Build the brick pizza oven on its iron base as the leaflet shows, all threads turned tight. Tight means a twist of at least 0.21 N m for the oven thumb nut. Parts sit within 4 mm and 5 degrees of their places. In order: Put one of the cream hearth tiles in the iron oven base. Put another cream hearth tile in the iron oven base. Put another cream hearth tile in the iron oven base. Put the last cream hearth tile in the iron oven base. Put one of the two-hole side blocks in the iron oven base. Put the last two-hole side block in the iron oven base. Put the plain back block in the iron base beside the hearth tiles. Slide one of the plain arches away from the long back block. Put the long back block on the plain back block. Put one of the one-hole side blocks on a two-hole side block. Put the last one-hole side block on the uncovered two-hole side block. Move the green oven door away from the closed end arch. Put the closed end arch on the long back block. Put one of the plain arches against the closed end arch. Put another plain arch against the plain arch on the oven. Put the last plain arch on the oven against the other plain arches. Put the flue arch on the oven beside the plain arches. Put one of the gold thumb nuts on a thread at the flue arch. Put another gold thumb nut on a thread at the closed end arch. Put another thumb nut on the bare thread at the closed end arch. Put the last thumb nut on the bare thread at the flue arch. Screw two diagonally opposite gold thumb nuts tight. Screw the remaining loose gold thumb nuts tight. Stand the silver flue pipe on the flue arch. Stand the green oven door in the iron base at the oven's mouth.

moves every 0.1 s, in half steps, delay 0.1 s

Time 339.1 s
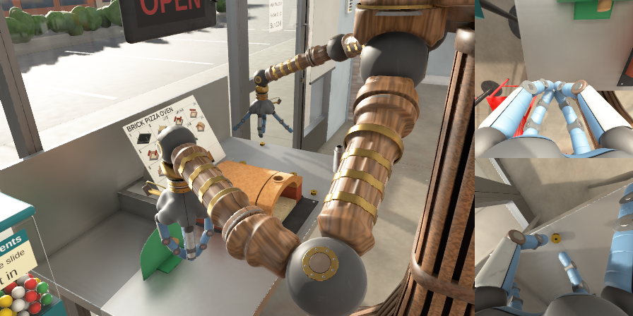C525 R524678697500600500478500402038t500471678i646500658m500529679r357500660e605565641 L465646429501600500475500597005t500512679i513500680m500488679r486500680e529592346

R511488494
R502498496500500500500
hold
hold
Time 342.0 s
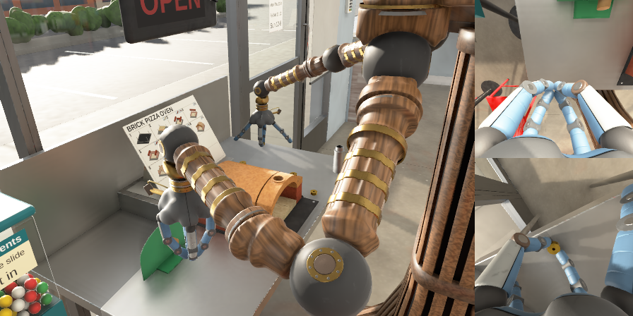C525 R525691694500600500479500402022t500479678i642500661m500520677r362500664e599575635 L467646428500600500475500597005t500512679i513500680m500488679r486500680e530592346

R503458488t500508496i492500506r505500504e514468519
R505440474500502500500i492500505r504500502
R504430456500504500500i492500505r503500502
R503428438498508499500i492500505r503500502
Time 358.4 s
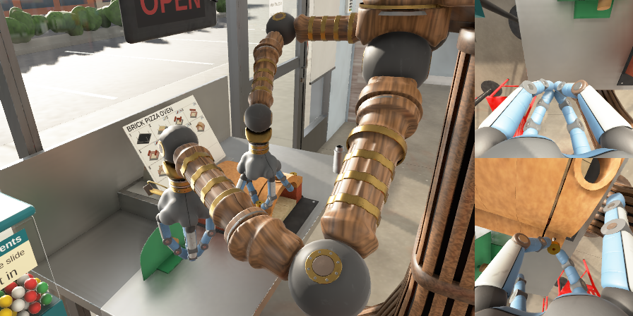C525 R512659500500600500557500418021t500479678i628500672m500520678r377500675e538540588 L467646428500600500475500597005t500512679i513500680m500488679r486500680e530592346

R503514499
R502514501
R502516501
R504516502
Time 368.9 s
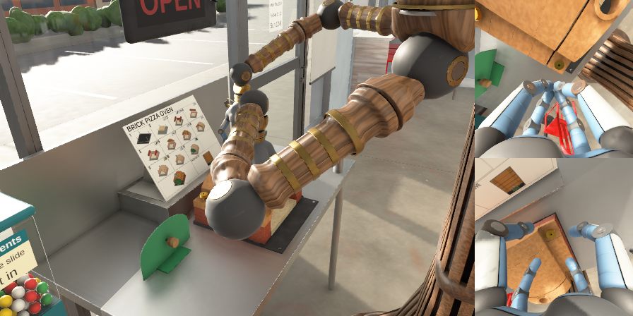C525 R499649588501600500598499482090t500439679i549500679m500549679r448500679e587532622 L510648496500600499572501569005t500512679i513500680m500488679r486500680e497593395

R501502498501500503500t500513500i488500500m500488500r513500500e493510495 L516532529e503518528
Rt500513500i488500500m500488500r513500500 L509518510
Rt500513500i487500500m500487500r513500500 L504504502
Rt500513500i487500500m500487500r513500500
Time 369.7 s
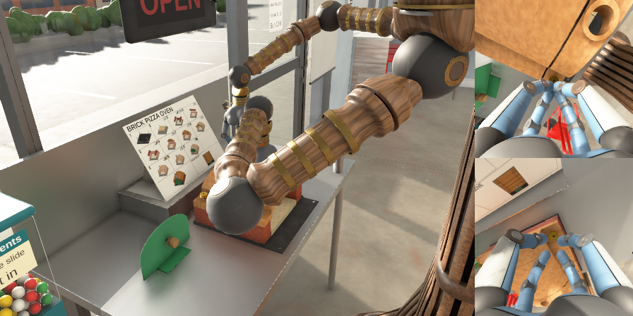C525 R499649588500600500598500482027t500472679i520500679m500519679r480500680e587533622 L512653501500600500572500569005t500512679i513500680m500488679r486500680e497595398

Rt500512500i494500499r507500499
Rt500510500i498500499m500498499r503500499
Rt500506497i489500494m500489494r511500494
Rt500501500i499500500m500499500r501500500
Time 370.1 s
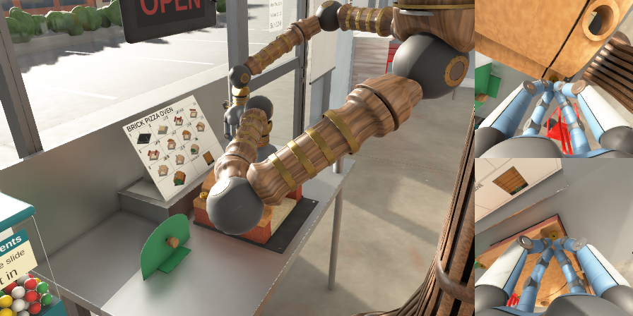C525 R499649588500600500598500482007t500485678i512500678m500512678r488500678e587533622 L512653501500600500572500569005t500512679i513500680m500488679r486500680e497595398

Rt500502499i498500499m500498499r503500499
Rm500497499r503501499
Rt500501500i500501500m500500501r500501500
R503498497i499501500m500498499r502501499
Rt500504498i494501497m500493496r507500496
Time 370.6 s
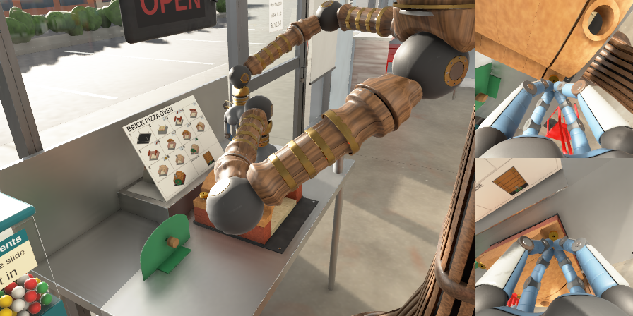C525 R499649588500600500598500482008t500485678i512500678m500513679r488500679e587533622 L512653501500600500572500569005t500512679i513500680m500488679r486500680e497595398

Rt500501500i500501500m500499499r501500500
Rt500506497i492500495m500490494r509501495
Rt500502499i497500499m500496498r504501498
R503500499
R504514500500494500500
R504532500500486500500 L501502498
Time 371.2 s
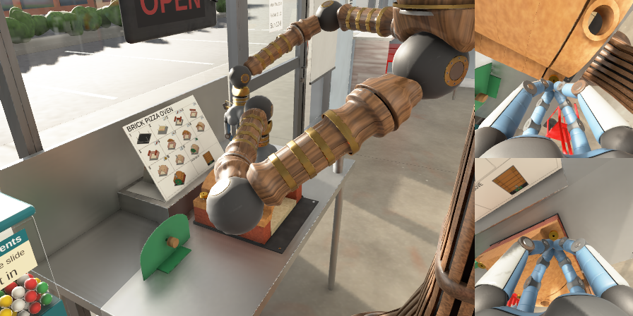C525 R499650588500600500599500484006t500486678i511499678m500512679r489500678e587534622 L512653501500600500572500569005t500512679i513500680m500488679r486500680e497595398

R503542499500480500500 L500518500500496500500
R503542499500478500500e486532492 L500534500500490500500e506510501
R503536499500484500500e489524491 L501536498500490500500e511518500
R503524499500490500500 L501530498500492500500e513520499
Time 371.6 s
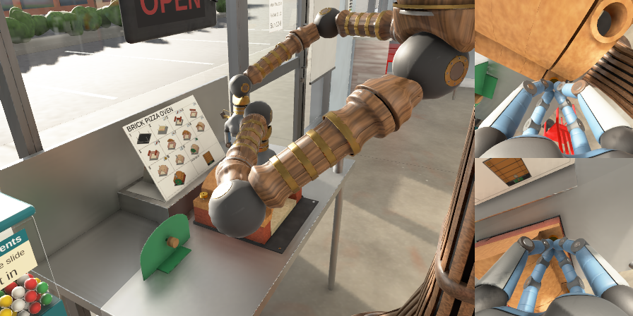C525 R499660588501600500600499498006t500486678i511499678m500512679r489500678e586540621 L512659501500600500569500573005t500512679i513500680m500488679r486500680e499598398

R503520497 L504524500
R503520499501504503500 L503522499502504501500
R503516499502536501500t500503498i496501497m500494497r505500497 L502516501502536501500i499500499
R502516501500574500500t500507496i490501494m500489494r510500494e492514494 L501514503500574500500e469456506
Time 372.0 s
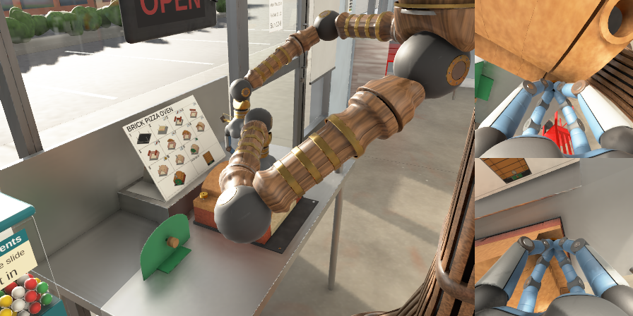C525 R500662587500600500600500495006t500486678i511499678m500511678r489499678e585541620 L512662500500600500571500570005t500512679i514500680m501488678r488501678e500599397

R500516500498592499500t500510495i486501491m499484491r515501491e493508495 L499514502500592500500e461440509
R501514503500596500500t500512493i483501489m499482489r517501489e495508496 L499514502500596500500r500499501e464442508
R504514502500596500500t500512493i482501488m499481488r518501488e495508496 L501514503500596500500m499499501e469446511
R504514502500596500500i483501489e495508496 L502514501501596498500e473448512
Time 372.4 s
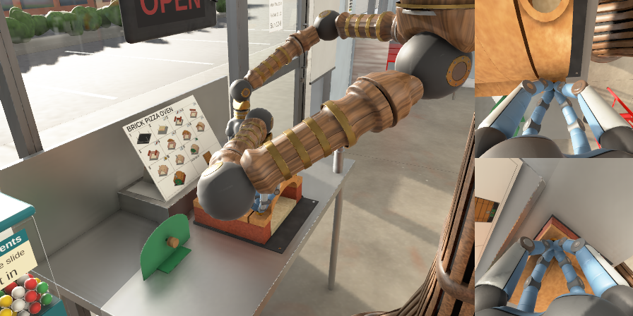C525 R499662587499600500568500427003t500488677i510499677m501510677r491500677e585541620 L512662500499600500600501501004t500513679i514500680m500489678r488501678e491584399

R504514502500596500500e495508496 L502514501501594498500i497500499r500498501e476448511
R504514502501596498500i482501489m499481488e495508496 L502514501501594498500m499498501e477450512
R503514503499594497500t500512493m499480488r518500488e493508495 L502514501501596498500r500497501e480452517
R505514504498594499500e495506496 L502514501500596500500i496499498e481454518
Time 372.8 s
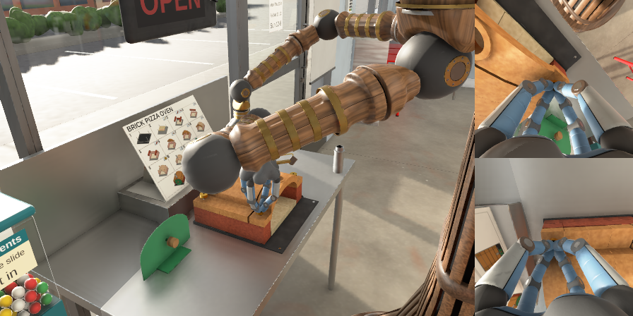C525 R499662587500600500512500401003t500488677i510499677m501510677r491500677e584540619 L512662500500600500581500442004t500513679i514500680m501489678r488501678e486574401

R506514502500596500500e497506497 L502514501500596500500e482452521
R506514502500596500500m499481488e493506495 L500514500501596498500r500496501
R506514502501596498500e495508496 L500514500499596497500i495499497
R507514503499596497500t500511494i483501489r518501489e493506495 L502514501500594500500
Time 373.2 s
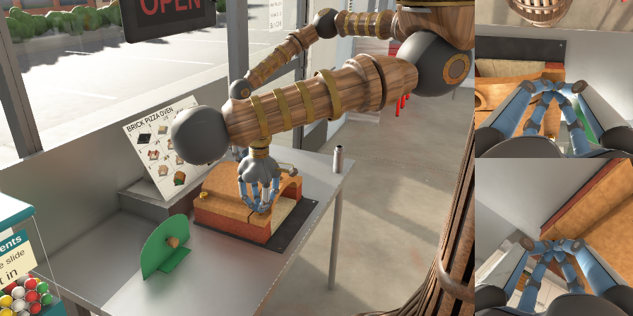C525 R499662587499600500436500423002t500488677i510499677m501510677r491500677e583539619 L512662500500600500512500401004t500513679i515500680m501488678r489501678e481559407

R508514501498596499500 L502514501500594500500i494499497r499496502
R508514501501596498500m500481489 L502514501500596500500i493500497
R508514501501596498500r517500489e493506495 L502514501500596500500m498498502
R508514501498596499500t500510494i484501490m499482489e490500493 L502514501498596499500i492500496r498496502
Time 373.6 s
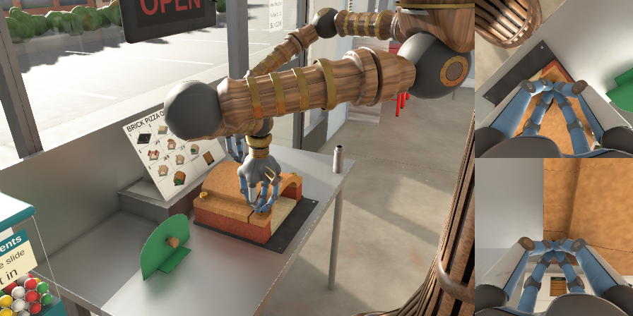C525 R499662587499600500401500485002t500489677i510499677m501510677r491500677e583538619 L512662500500600501444500417005t500513679i515500680m501488678r489501679e479549411

R506514501498596499500m499483490r516500490 L502514501498596499500i491500496m498499501
R507514499499596497500t500509495i485501491r515500490 L500516500500594500500i491500495e496464531
R507514499501596498500 L500516500500594500500i490500495r497496502
R507514499501596498500r515500491e493506495 L500516500500596500500m497499501r497496502
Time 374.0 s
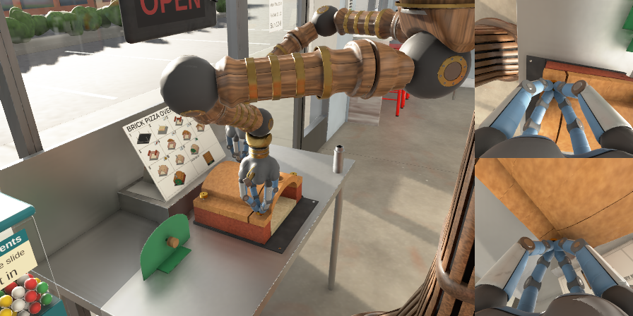C525 R499662588500600500412499547002t500489677i510499677m501510677r491500677e583537618 L512662501500600501406500467005t500513679i515500680m501488679r489501679e478542415

R507514499498596499500i486501491m499484491e492502494 L500516500500596500500i489500494e497490518
R507514499498596499500e492502494 L500516500499596502500m497499501r496496502e501474539
R507514499498594499500e493504495 L500516500499594502500i488500494
R507514499498594499500t500508495r514500491e492506494 L500516500499594502500i488500493m497499501
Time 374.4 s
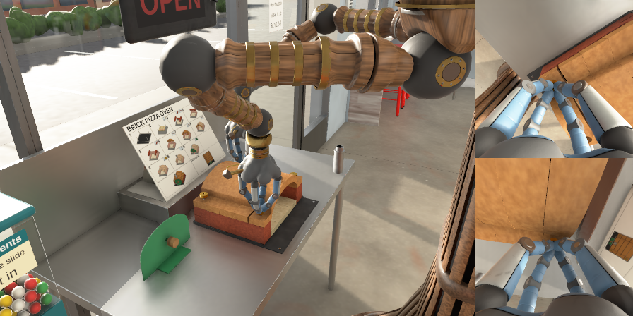C525 R499662588499600500473500596002t500489677i510499677m501510677r491500677e582534617 L512662500500600500411500546005t500513679i515499680m501488679r488500679e478531423

R505514498499596497500e490504493 L500516500500596500500i488501493m497499501r496496502e501490522
R505514498501596498500e491504492 L500516500500596500500i487501493m497499501e503482534
R504514495500596500500t500509495i485501491r515500491e492502494 L500516500500596500500e505476544
R505514498500590500500t500510494i484501490m499483490r516500490e492502494 L502516501499588502500i487501493m497499501e504484537
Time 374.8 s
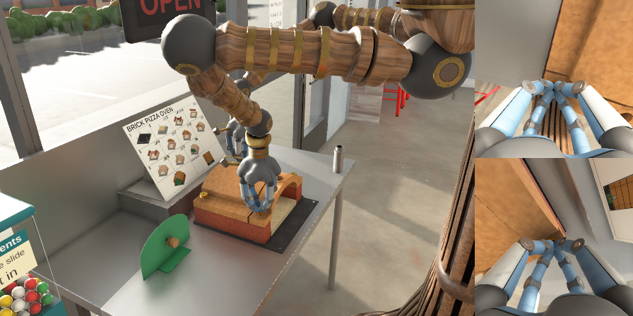C525 R499662588500600501536499593002t500488677i510499677m501510677r491500677e580533617 L512662500501600500456500590005t500513679i514499680m500488679r487500679e479525427

R503514497498556499500e492506494 L502516501499554502500e501498522
Re495510496 L502516501500520500500i487501492e500508515
R503514497
Li487502492
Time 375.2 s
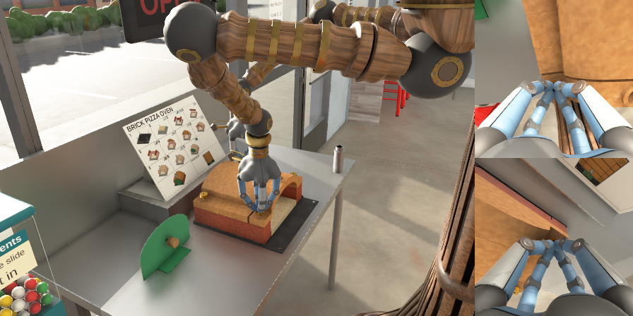C525 R499662588500600500565500576002t500488677i510499677m501510677r491499677e580531616 L512662501501600500488501599005t500512679i513499680m499487679r487500679e479520432

R503512497 L502514501
R503504497 L502504501i486502492
R503494497500494500500 L503492499502494501500
R503492497500460500500e523542518 L505492498502462501500i496501498m499500500r499497501e501502494
R503494497500426500500e530566526 L505494498499428502500i502500501m501502499r502501499e496520485
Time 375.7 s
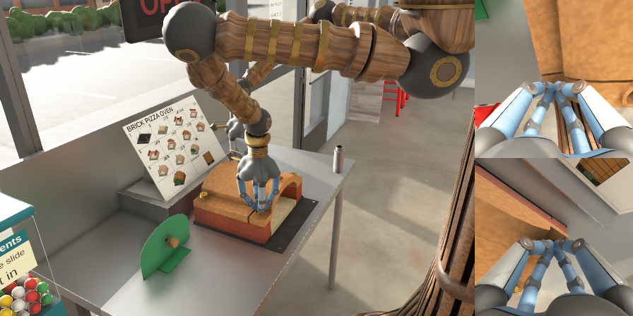C525 R499662588500600500563500578003t500488677i510499677m500510677r491499677e580531616 L511661501501600500486500599007t500512679i509500677m498486680r485498680e480520431

R506498501500410500500 L504496500499414502500i503500501m502502498r503502498
R503496499500424500500 L503498499500430500500m502502499r503502498
R502498496500464500500i485501490 L503502497500466500500r502501499
R501500498
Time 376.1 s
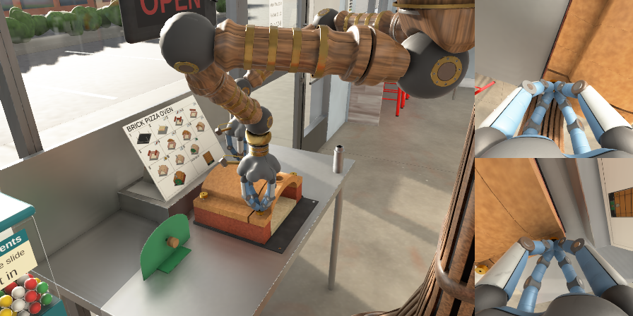C525 R500661588500600500509500600003t500488677i510499677m500510678r491499677e585539620 L512660501500600500436500577006t500512679i512499678m500487679r486499679e479525426

hold
Rt500506497i490501494m500488493r511501494
R503498499500500500500t500499500i499500500m500498499r501500499 L503498499500500500500
R503498499500492500500i500500499 L503498499500492500500
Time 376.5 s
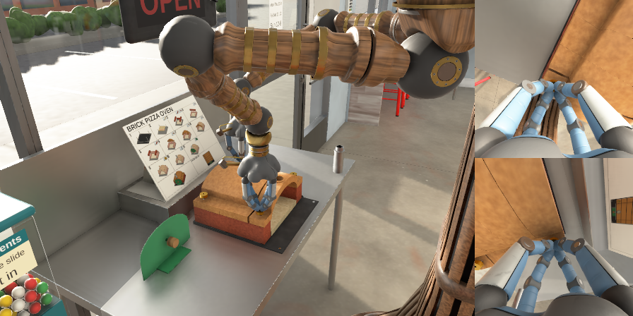C525 R499661588500600500506500600003t500488677i510499677m500510678r491499677e585540620 L512661501500600500433500574006t500512679i513499679m500487680r487500679e479525426

R503498499500482500500i499500499 L503500499500484500500
R503500497500478500500 L501502498500480500500
R503500497499476502500r502500499 L501500498500476500500
R503500499499454502500e498508499 L503500499500456500500
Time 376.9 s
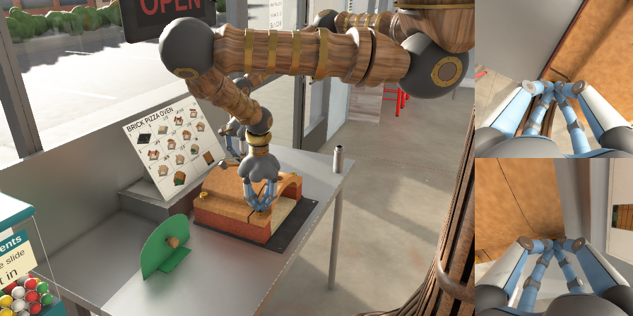C525 R500661587501600500495500600006t500486678i512499677m501511678r489499678e585540620 L512660501500600500426500567006t500512679i513499679m500487680r487500679e478526425

R503500499500426500500t500502499 L504500500500432500500e498526488
R503498499500412500500 L503500499500416500500
R500496500500408500500 L501498498499412502500
R503504497500406500500e495514496 L503502497499412502500e500540480
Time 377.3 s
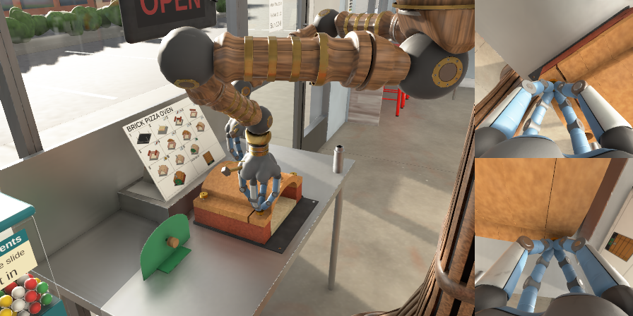C525 R499661588500600500448500585006t500486678i512499677m501511678r489499678e586540621 L512660501500600500403500526006t500512679i513499679m500487680r487500679e478531421

R501498498500406500500 L502500501500412500500
R503498499500406500500i497501499e495508496 L502500501500412500500e500538480
R503500499500408500500 L503500499500412500500
R502498501500408500500r503501499e495508496 L503500499500412500500e503536484
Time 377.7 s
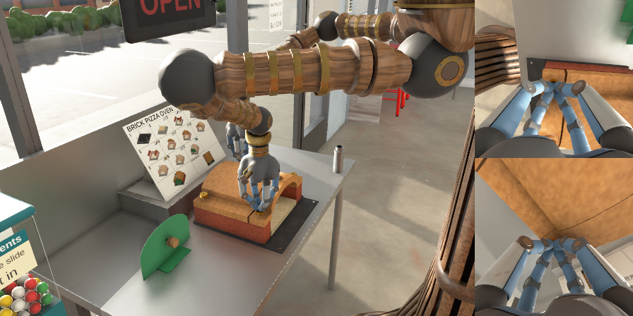C525 R500661587500600500404500529006t500486678i512499678m501511678r489499678e586541621 L512661501500600500409500459006t500512679i513499679m500487680r487500679e478539416

R503498499500406500500 L503500499499412502500
R501498498500406500500t500503499e495506496 L503500499499412502500
R503500499500408500500m499496498 L502500501500412500500
R502498501500408500500e497506497 L503500499500412500500e506542481
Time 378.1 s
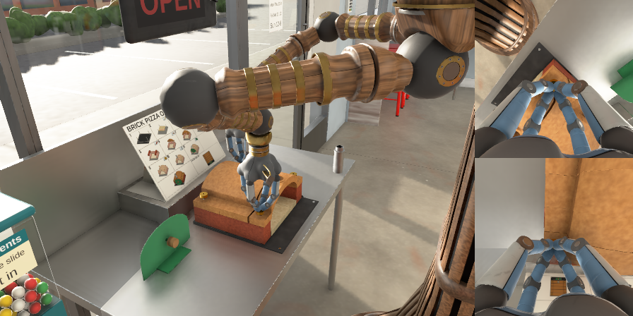C525 R500661587500600500413500451006t500486678i511499678m501512678r489499678e586542621 L512661500500600500463500407006t500512679i513499679m500487680r487500679e480550410

R503500499500406500500t500502499 L503500499500412500500
R503498499500406500500m500496498e493504495 L501498498500412500500
R503500499500406500500 L502498501499412502500
R502498501499406502500e497508497 L503500499499412502500e510544487
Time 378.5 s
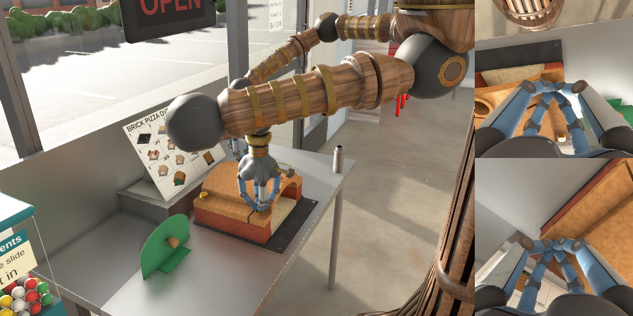C525 R500661587501600500467500405006t500486678i511499678m500512678r489499678e586542621 L512660500501600500530500405006t500512679i513499679m500487680r487500679e482559406

R503500499499408502500 L503502499500412500500
R502498501502408501500e495506496 L502498501500412500500
R503500499502406501500 L503498499499412502500
R503498499500406500500e495506496 L503500499501412503500e516550487
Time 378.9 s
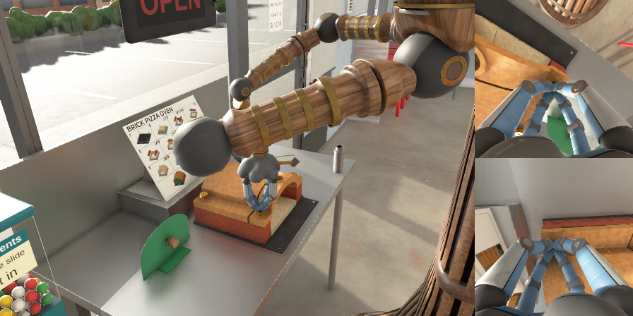C525 R500661587500600500529500404006t500486678i511499678m500512678r489499678e587543621 L512661501501600500578499438006t500512679i513499679m500487680r487500679e484567403

R503500499500408500500 L503502499502412501500
R501496498500408500500e495504496 L502498501500412500500e519550491
R503498499500406500500 L503498499500412500500
R502498501500406500500e497504497 L503500499500412500500e524552495
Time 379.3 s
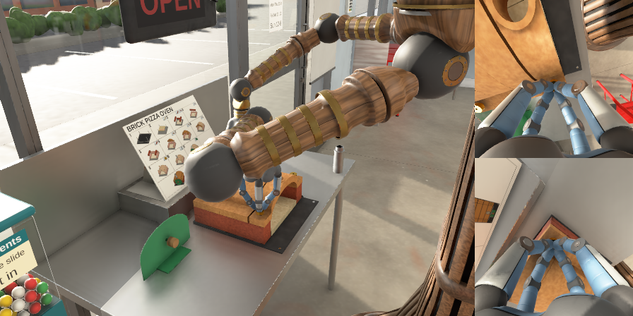C525 R500661587500600500590500455006t500486678i511499678m500512678r489499678e587543621 L512660501500600500600500510006t500512679i513499679m500487680r487500679e490582399

R503504499500426500500 L503504499499430502500
R503512499500462500500 L502512501499466502500
R503516499500508500500 L503516499500510500500
R502514501500556500500t500503498i495501497m499494497r505501497e493512495 L502512501500556500500e483468510
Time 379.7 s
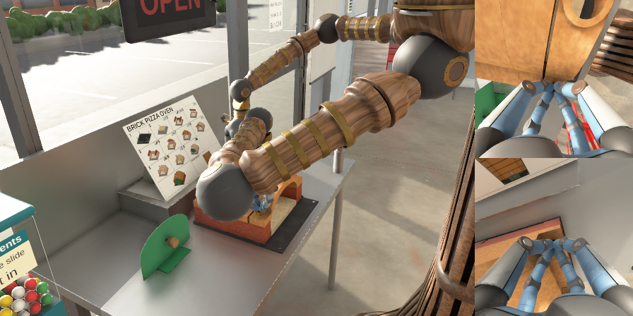C525 R500662587500600500600500496006t500486678i511499678m501511678r489499678e586544621 L512662500500600500588500547006t500513679i513500679m500487679r487500679e493587398

R502514501500586500500t500508496i488501493m499487493r512501493e493508495 L502512501500586500500e471446516
R502514501500596500500t500513493i482501488m499481488r518501488e495510496 L502510501500596500500t500499499e473446517
R501512503500598500500t500514492i480501487m499479487r520501487e497510497 L502510501500596500500m500501500e476450516
R504512502500598500500i481501488e497510497 L502510501501596498500e478448517
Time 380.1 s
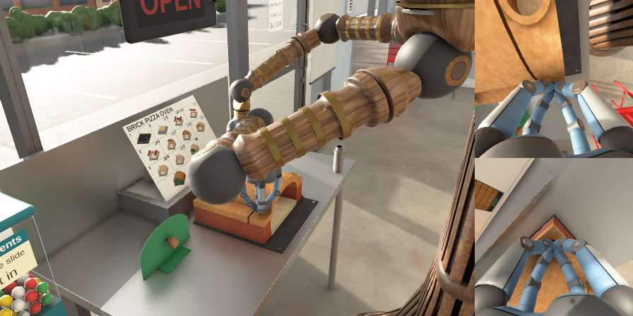C525 R499662587500600500579500439003t500488677i510499677m501510677r491499677e586544621 L512662500499600500599501487006t500513679i513500679m500488679r488501679e487575401

R506512502500596500500t500512493i482501489e497510497 L502510501501596498500e481450520
R506512502500596500500m499480488r518501488e495510496 L502510501500598500500e482452521
R506512502499596497500m499481488e495510496 L502510501498598499500r500498500e483454523
R506512502499596497500t500511493i483501489r517501489e495510496 L503510499498596499500i499500500e485456524
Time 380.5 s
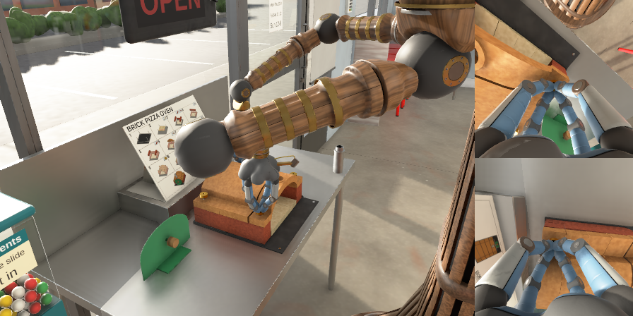C525 R499662587499600500527500404003t500488677i509499677m500510677r491499677e586544621 L512662500499600500572501431006t500514679i513500678m500488679r488501679e483565404

R506512502501598498500t500511494m500482489e497510497 L503510499500596500500r500497500e487454525
R508512501501598498500e497510497 L503510499501596498500e489456526
R508512501500596500500e497510497 L501510498498596499500i499499501e489458526
R508512501500596500500i484501490e497510497 L501510498498596499500m500499501e490458528
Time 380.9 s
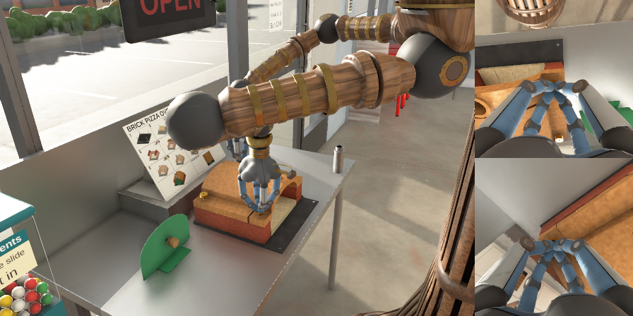C525 R499662587500600500456500410002t500488677i509499677m500510677r491500677e586544621 L512662501500600501508501400006t500514679i512501678m500488679r488501679e480554408

R508512501499596497500t500510494r517500490e495512496 L501510498500596500500r501497501e494462530
R508512501499596497500i485501490r516500490e495512496 L500512500500598500500r501498500e494462530
R506512501501598498500t500509495i485501491m500483490e495510496 L500512500500598500500i500499500e496466531
R506512501501598498500r515500491e495510496 L500512500499596502500e497466533
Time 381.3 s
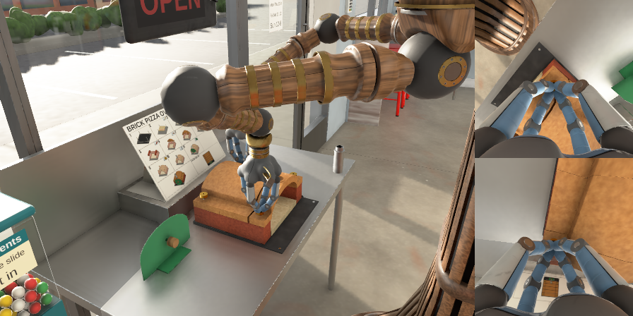C525 R499662587499600500408499461002t500488677i510499677m500510677r491500677e586544621 L512662500500600500440500420006t500513679i512500679m500488679r488500679e479544414

R509512499498596499500i486501491m499484491e498510499 L500512500499596502500e494468534
R509512499498596499500e497510497 L500512500500596500500r500499500e501466533
R507512499499596497500t500508495i486501492r514500491e495514496 L500512500500596500500m501499500
R507514499499596497500i487501492m499485491e495514496 L500512500500596500500
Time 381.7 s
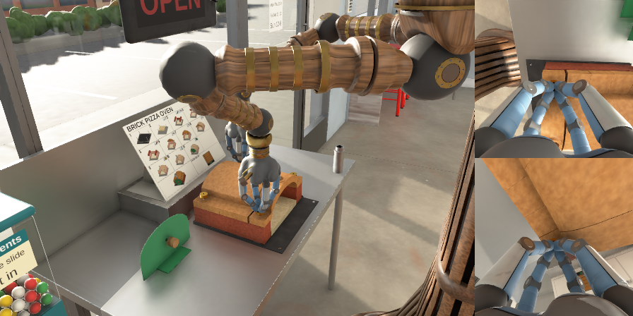C525 R499662587499600500405499532003t500488677i510499677m501511678r491500677e586543621 L512662500500600500402500480006t500513679i512500679m500488679r488501679e478535420

R507514499501598498500r513500492e497512497 L500512500500596500500i500500501
R507514499501598498500e497512497 L500512500502596501500
R507512499498596499500i486501491m499484491r514500491e493508495 L502512501502596501500
R507512499498596499500t500509495i485501491r515500491e493506495 L502512501500596500500i501501500m501501500
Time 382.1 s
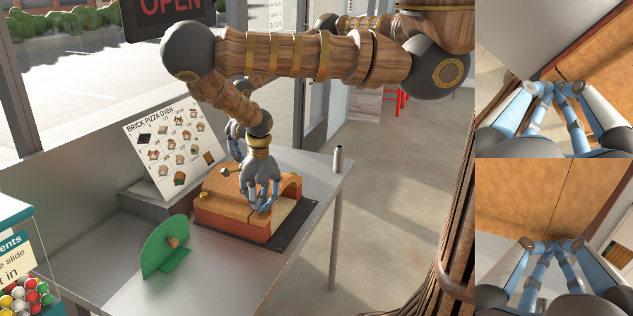C525 R499662587499600501451499587003t500488677i510499677m501511677r491500677e586544621 L512662500500600500413500550006t500513679i512499679m500487679r488500679e479527426

R507514499498596499500m499483490e493510495 L502512501500598500500
R507512499498596499500r515500490e495512496 L502512501500598500500
R505514498498596499500e495512496 L500512500500596500500
R505514498501596498500r515500491 L500512500501596498500i500501501r500500501
